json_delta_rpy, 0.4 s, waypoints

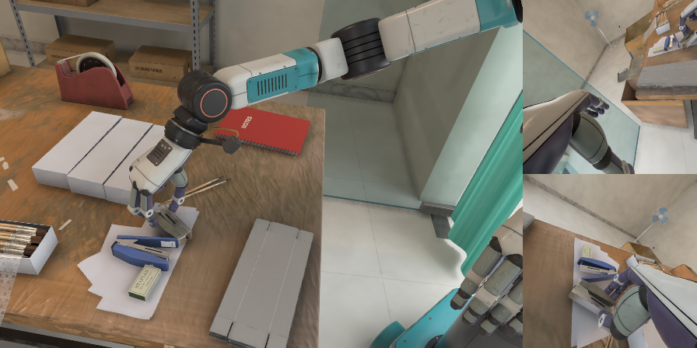R 595 -473 27, 0 0 -100, 100 9 0, 27, tips 16 28 120, 24 71 122, 6 69 121, -8 30 74, -17 31 66. L 379 -42 168, 0 0 -100, -100 0 0, 93, tips 15 10 122, 21 -103 119, 4 -105 123, -13 -106 119, -28 -101 98. Camera 770 -9 525, -50 -59 -64, -80 60 8

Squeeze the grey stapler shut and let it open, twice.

{"right": {"position": {"x": -7.2, "y": -0.5, "z": 4.1}, "rotation": {"roll": 2.3, "pitch": -14.1, "yaw": -0.3}, "grip": 0.12, "thumb": {"thumb_x": 2.9, "thumb_y": 28.6, "thumb_z": -11.0}, "index": {"index_x": -2.0, "index_y": -22.0, "index_z": -5.0}, "middle": {"middle_x": -0.6, "middle_y": -18.4, "middle_z": -5.1}, "ring": {"ring_x": 0.1, "ring_y": -1.6, "ring_z": -6.2}, "little": {"little_x": 0.8, "little_y": -1.0, "little_z": -6.8}}, "left": {"position": {"x": 0.1, "y": 0.1, "z": 0.0}}}
